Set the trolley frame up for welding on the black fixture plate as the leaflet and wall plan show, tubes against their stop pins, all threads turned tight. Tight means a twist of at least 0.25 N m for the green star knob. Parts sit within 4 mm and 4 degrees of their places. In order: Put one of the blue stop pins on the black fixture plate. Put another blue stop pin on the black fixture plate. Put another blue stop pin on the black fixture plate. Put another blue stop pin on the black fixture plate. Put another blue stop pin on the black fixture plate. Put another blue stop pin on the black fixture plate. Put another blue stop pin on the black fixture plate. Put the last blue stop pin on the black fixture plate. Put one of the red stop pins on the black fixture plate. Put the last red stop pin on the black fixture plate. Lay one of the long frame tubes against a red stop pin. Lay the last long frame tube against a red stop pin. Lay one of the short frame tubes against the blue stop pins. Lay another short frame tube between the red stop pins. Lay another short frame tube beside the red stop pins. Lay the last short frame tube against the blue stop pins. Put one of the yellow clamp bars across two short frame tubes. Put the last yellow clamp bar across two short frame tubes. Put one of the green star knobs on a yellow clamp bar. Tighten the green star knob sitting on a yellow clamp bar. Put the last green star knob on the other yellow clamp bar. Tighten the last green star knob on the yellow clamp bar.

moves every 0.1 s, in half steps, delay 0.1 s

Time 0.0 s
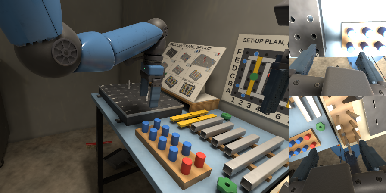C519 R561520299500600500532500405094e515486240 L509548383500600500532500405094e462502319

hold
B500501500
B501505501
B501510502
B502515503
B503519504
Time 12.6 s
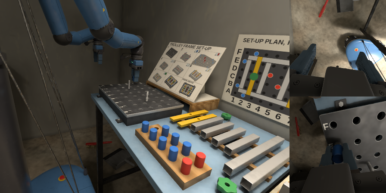C519 R491560494500600500551500414024e457488423 L413548562500600500555500417094e385502489

R502510499
R502508499
R499508498
R499510498
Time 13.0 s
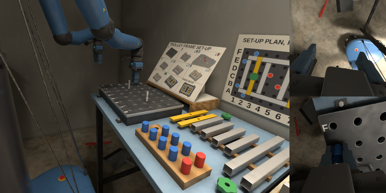C519 R491562494500600500551500414024e458488423 L413548562500600500555500417094e385502489

R500508497
hold
hold
R502500499500500500512
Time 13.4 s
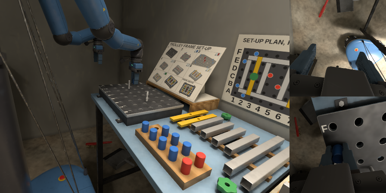C519 R491564494500600501551500414024e458488423 L413548562500600500555500417094e385502489

hold
hold
hold
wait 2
R498492501
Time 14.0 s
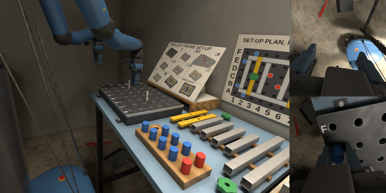C519 R491564494500600500551500414036e458488423 L413548562500600500555500417094e385502489

R497466500
R498440494
R500422470
R499416441
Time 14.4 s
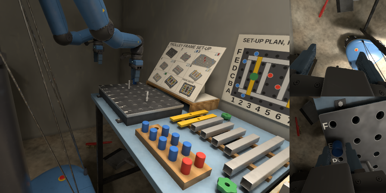C519 R491557494500600501551500414036e457489421 L414548562500600500555500417094e385502489

R501446406
R502480380
R505498368
R506500365
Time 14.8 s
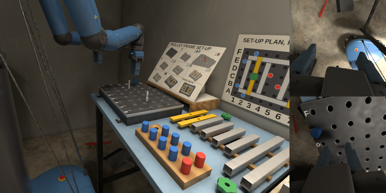C519 R491545475500600501551501414036e452499405 L413548562500600500555500417094e385502489

R507502366
R511502369497500500500
R515502368
R518500368
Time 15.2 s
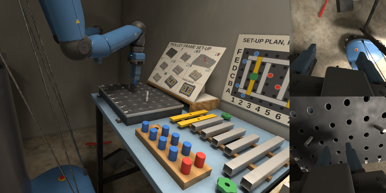C519 R493545445500600501551501414036e444506385 L413548562500600500555500417094e385502489

R518500368
R521502369
R525502368
R526502370
